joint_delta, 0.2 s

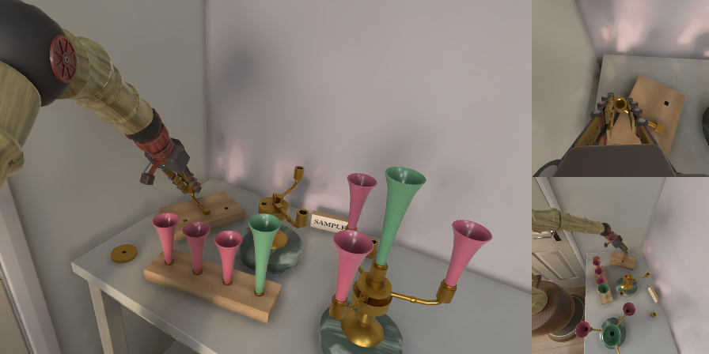R joints -31 8 42 74 -34 29 51, 701 317 73, 56 2 -83, 9 -99 4, 23. Torso joints 40. Base. Camera 40 -288 579, 77 43 -47, 51 -86 7

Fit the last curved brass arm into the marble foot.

R501495488502515511482477
